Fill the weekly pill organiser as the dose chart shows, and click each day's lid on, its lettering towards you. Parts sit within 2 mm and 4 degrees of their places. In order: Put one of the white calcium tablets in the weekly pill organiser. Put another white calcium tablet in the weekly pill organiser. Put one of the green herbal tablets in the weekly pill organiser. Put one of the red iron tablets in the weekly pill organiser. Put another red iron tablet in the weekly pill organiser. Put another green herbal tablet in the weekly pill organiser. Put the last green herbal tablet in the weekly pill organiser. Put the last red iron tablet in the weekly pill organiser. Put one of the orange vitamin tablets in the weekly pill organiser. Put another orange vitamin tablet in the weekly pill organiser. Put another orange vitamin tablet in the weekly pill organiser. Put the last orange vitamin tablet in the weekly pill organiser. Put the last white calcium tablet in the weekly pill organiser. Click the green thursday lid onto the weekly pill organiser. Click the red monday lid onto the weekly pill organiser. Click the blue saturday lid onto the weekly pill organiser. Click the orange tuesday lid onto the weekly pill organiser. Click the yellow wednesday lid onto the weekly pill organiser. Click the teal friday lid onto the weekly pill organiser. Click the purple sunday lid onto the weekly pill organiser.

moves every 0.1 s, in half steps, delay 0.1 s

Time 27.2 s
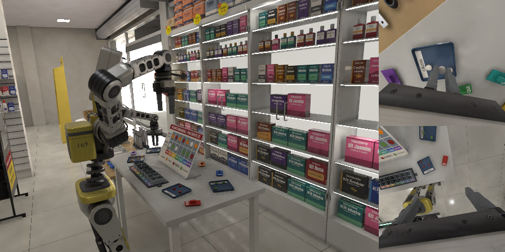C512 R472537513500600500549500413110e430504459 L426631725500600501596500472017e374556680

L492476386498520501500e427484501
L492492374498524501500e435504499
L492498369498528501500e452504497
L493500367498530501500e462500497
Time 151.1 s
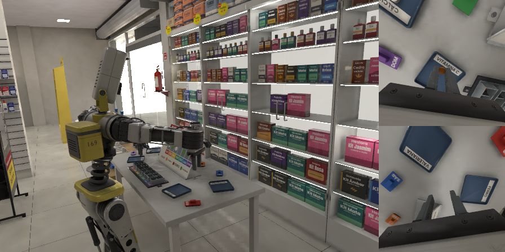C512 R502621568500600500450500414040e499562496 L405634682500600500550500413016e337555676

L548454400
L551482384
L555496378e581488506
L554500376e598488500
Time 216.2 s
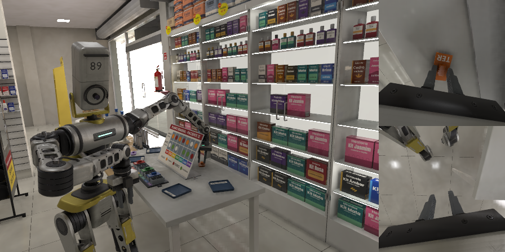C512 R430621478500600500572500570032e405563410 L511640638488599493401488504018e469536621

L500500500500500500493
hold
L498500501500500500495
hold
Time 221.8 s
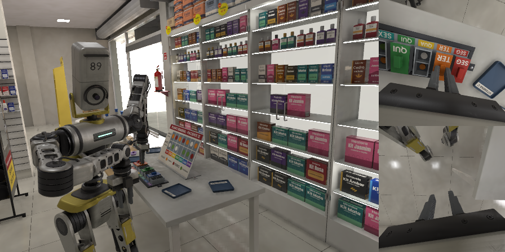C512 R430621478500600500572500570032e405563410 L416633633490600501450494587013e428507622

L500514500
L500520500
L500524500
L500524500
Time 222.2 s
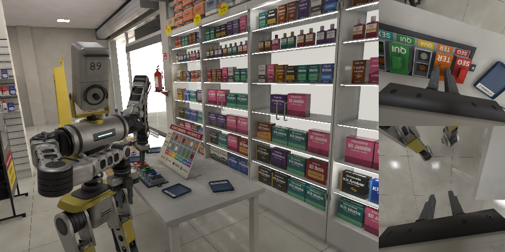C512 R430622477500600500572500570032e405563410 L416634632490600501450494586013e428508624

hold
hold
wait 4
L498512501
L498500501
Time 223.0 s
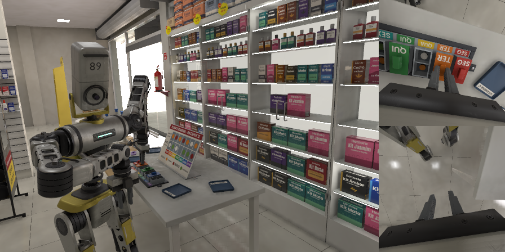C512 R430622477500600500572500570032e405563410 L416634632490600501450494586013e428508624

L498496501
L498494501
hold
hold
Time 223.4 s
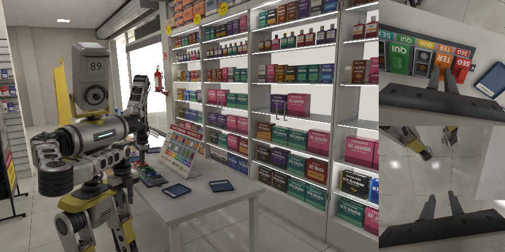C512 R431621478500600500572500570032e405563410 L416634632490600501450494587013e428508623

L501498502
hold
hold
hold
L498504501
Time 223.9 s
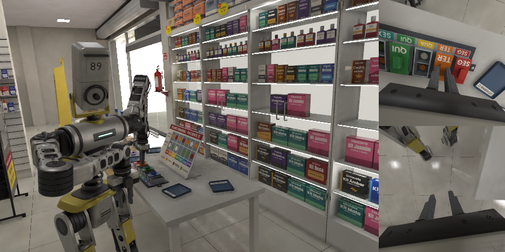C512 R431621478500600500572500570032e405563410 L416634632490599501450494587013e428508623

L498508501
hold
L501504502501500502519
hold
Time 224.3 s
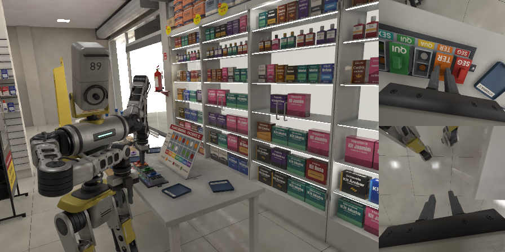C512 R430621478500600500572500570032e405563410 L416634632490600501450495587013e428508623

hold
hold
L499498498
L502486499
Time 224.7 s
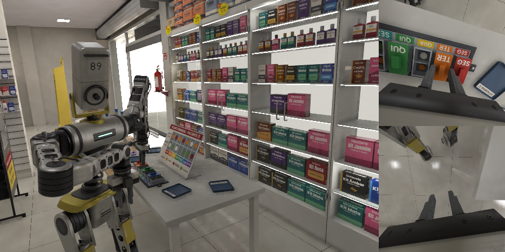C512 R430621478500600500572500570032e405563410 L416635633490599501450494587032e428509624

L504472498
L504468498
L502474499
L502486499
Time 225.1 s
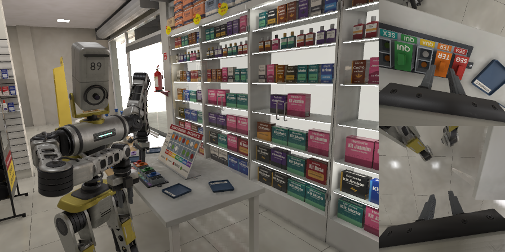C512 R430621478500600500572500570032e405563410 L417629632490599501450494587032e429504620

hold
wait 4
L498500501
hold
L499500503
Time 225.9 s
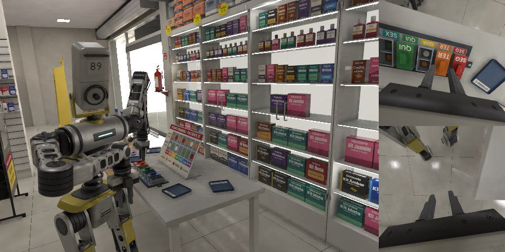C512 R431621478500600500572500570032e405563410 L417628632490599501450494587032e429503618

hold
hold
L516480510500496500500
L532460520500494500500
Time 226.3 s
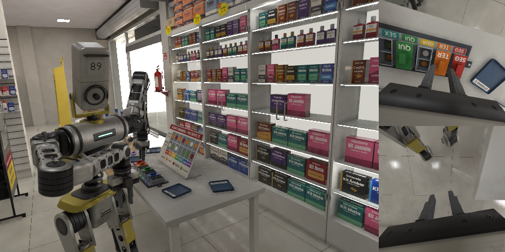C512 R430621478500600500572500570032e405563410 L417628633490599501450494586032e428503618

L539448523500490500500e555472454
L539450523500488500500e582482450
L539452525500488500500e591492450
L543448528500486500500e596504445
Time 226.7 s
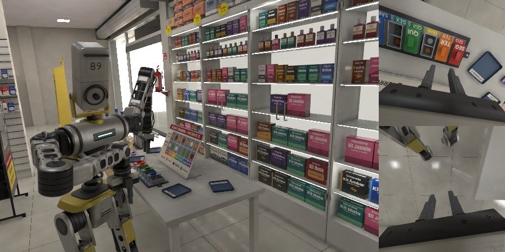C512 R430622478500600500572500570032e405563410 L425617638489599500444494582032e439498609

L553432534501480497500e612518434
L565420539501476497500e619536429
L574412544502472499500e607548437
L575408547502468499500e582550454
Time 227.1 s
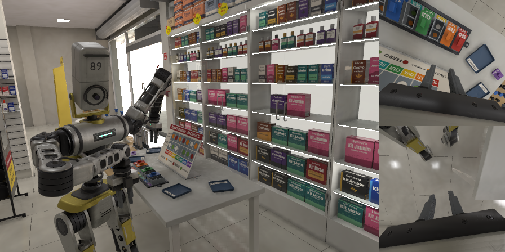C512 R431622478500600500572500570032e405563410 L437602645490600499432494573032e463502595

L576406549501466497500e563550473
L579408550499466498500e539540494
L588420554500464500500e520530512
L595434560500464500500e506526530
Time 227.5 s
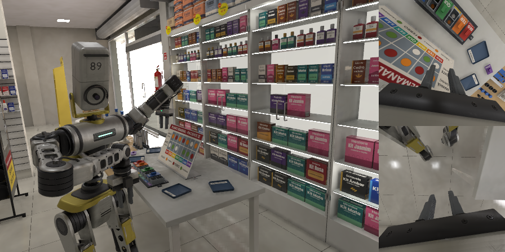C512 R431621478500600500572500570032e405563410 L455582656491600498416494554032e477512588

L601454563500466500500e501530547
L606476568502468499500
L603504567502472499500
L598528560502476499500
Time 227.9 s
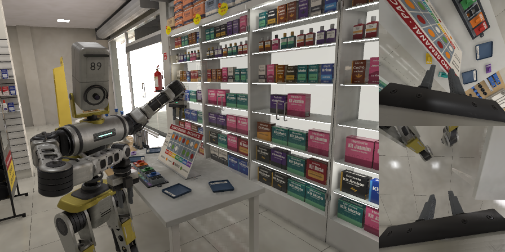C512 R431621478500600500572500570032e405563410 L477574669491600496406493533032e478518597

L579564550502480499500
L554598536502486499500
L529600521501492497500
L509578509
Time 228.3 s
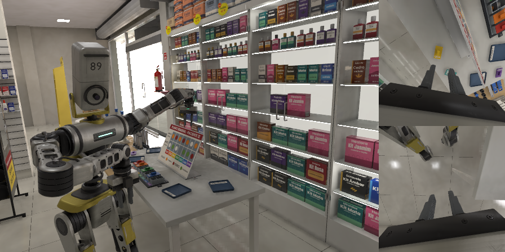C512 R431621478500600500572500570032e405563410 L492589678491600495403493521032e476531611

L499548503
L498526501
L500512500
hold
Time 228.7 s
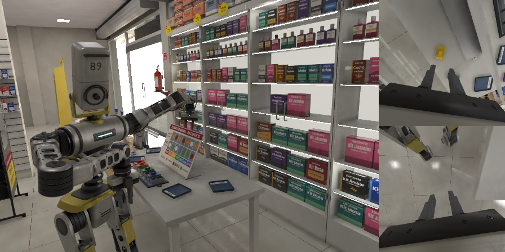C512 R430621478500600500572500570032e405563410 L493598678493600495402494521032e477535612

L500500500
hold
hold
L498524501e497502504
L499550498e497506508
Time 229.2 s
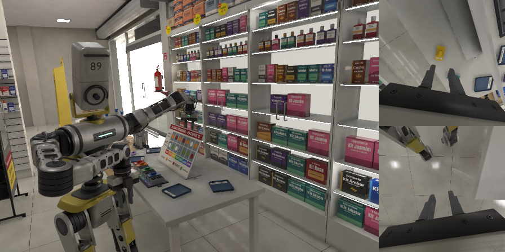C512 R430621478500600500572500570032e405563410 L493599678493600496402494521032e477535612

L499574498e494512514
L501588497e494520519
L498596496e489524523
L498592496e489528523
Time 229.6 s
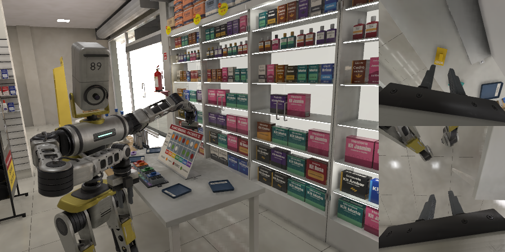C512 R431621478500600500572500570032e405563410 L493615678492600495402494521032e476537615

L499570498500500500500e487524522
L500546500e487516518
L501528497e490508512
L501516497
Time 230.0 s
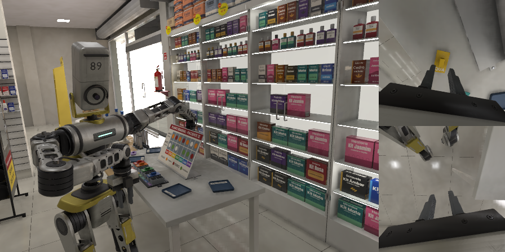C512 R430622478500600500572500570032e405563410 L492629677492600495402493521032e473542619

hold
hold
hold
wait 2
L498520501
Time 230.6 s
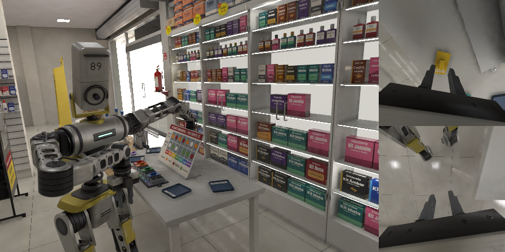C512 R430621478500600500572500570032e405563410 L492630677492600495402493521032e473543620

L496542500
L496546500
L497534499e488514513
L497520499e491508509
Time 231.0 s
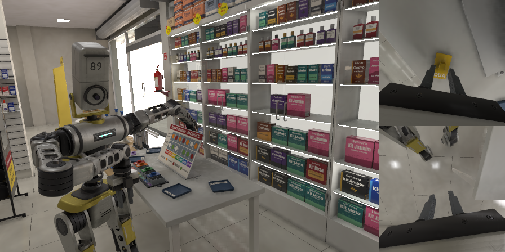C512 R431621478500600500572500570032e405563410 L492638677492600495402493521032e471547622

L500512500e494506505
L500506500
hold
hold
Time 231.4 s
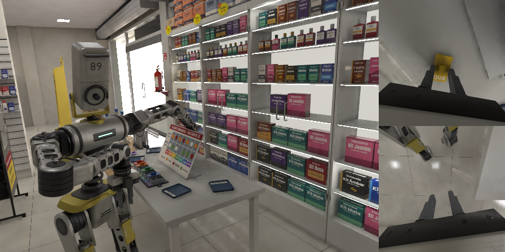C512 R431621478500600500572500570032e405563410 L492640677492600495402493521032e470548624

L500500500500500500493
L500500500
hold
L500500500500500500493
hold
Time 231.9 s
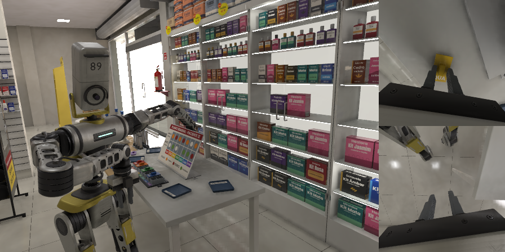C512 R430621478500600500572500570032e405563410 L491640677492600495402493520025e470548623

L500500500500500500493
hold
L500500500500500500495
L500500500
L500500500500500500495
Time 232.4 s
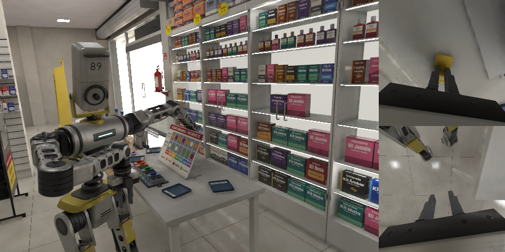C512 R430621478500600500572500570032e405563410 L492640677492600495402494521013e470548623

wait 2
L503474501
L507446496
L520426474502504499500
L534422447500508500500
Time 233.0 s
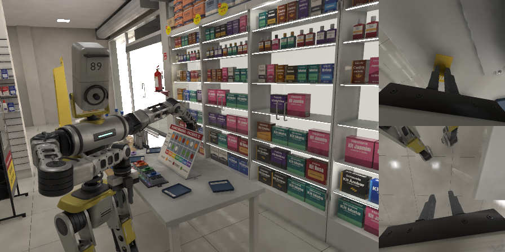C512 R430621478500600500572500570032e405563410 L493633676493600496402494521013e471544622

L550436421500514500500
L557462404500520500500
L560482393500524500500
L559492390500526500500e528464427
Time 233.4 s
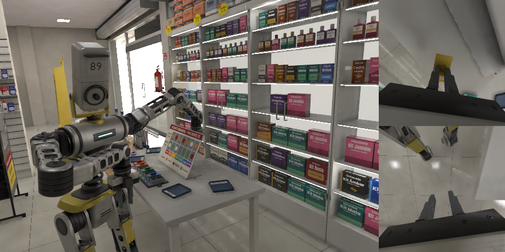C512 R430622478500600500572500570032e405563410 L503621659493600497406494532013e477529609

L559498390500528500500e527474430
L559502390498528501500e512476449
L559502390497530499500e499474471
L560500392499530498500e494478483
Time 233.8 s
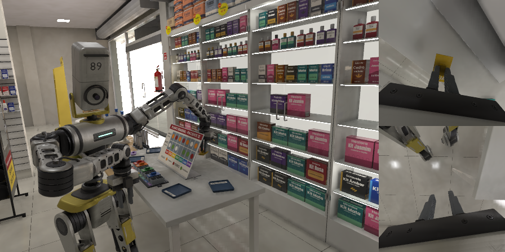C512 R431622478500600500572500570032e405563410 L516621635492600499414494551013e482522595

L561500391499532498500e495486491
L560500389500532500500e501496493
L555500387500532500500e504502494
L543502386499534498500e505506493
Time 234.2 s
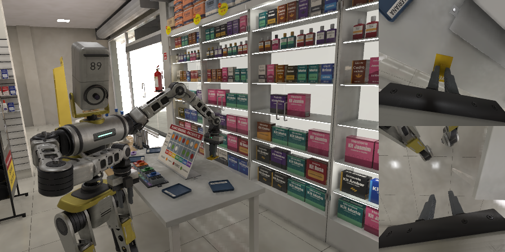C512 R431621478500600500572500570032e405563410 L528621611492600501429494570013e481519592

L524500383499534498500e502500495
L500500381500532500500e498494496
L468500388500532500500e489486505
L437500402498532501500e479480517
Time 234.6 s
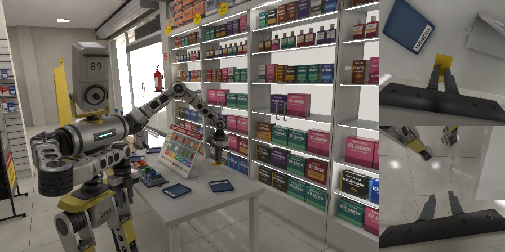C512 R431621478500600500572500570032e405563410 L531621585493600503448494585013e482519590

L410500420498530501500e472478530
L395500434501528502500e471482539
L390500441501528502500e472492543
L389502444499526503500e478502540
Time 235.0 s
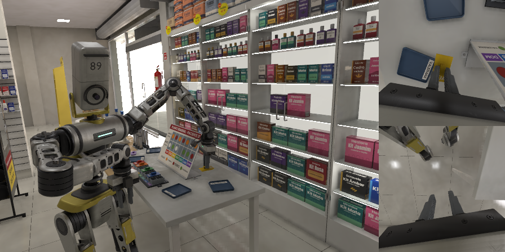C512 R430621478500600500572500570032e405563410 L512621569493600505468493595013e476515595

L391502443499522503500e487506527
L398500444501520502500e498506510
L419500451501514502500e508512503
L446502460e513510495
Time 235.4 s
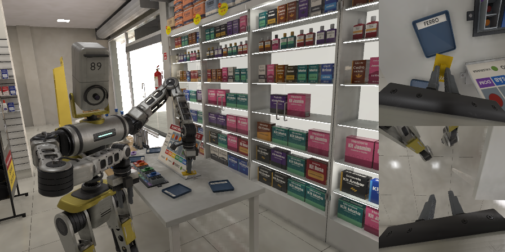C512 R430621478500600500572500570032e405563410 L489621557494600506485493599013e473515600

L473502478498502501500
hold
hold
L500500500
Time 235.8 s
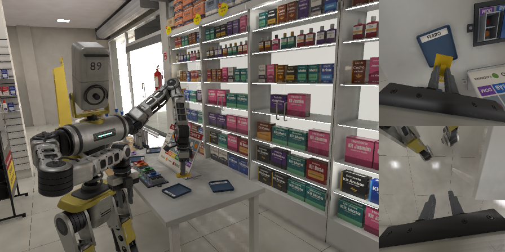C512 R430621478500600500572500570032e405563410 L484622553494600506486494599013e475516599

B499500499
B494500491
B485500477
B475501460
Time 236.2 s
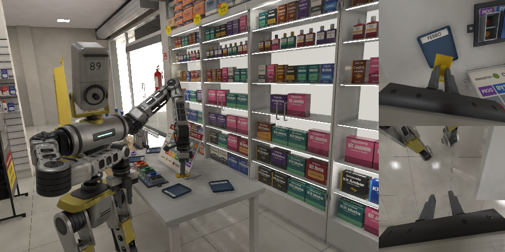C512 R429622478500600500573500568032e403563410 L484622552493600506488494599013e475516599

L497498499 B466502446
B460502436
R497500499 B457502432
L500500500 B458503433
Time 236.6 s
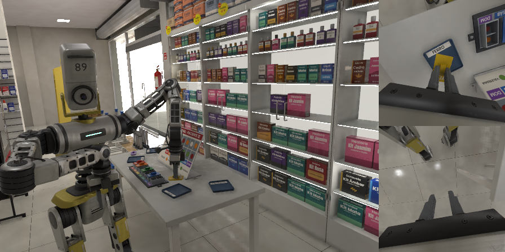C512 R407622479500600500583500555032e375563416 L474622543494600507505493600013e474516592

B461503438
B468502448
R503500501 B477501462
B487500478
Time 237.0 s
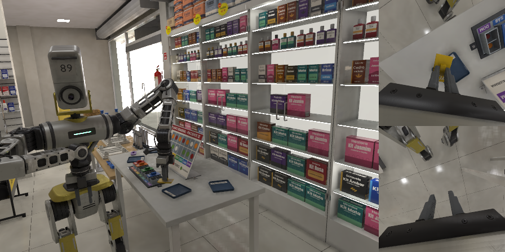C512 R386621485500600500592500540032e341563429 L463622536496600508522493597013e471516583

L503502501 B494500495
B491500512
R503500501 B481500528
L498498505 B468499542
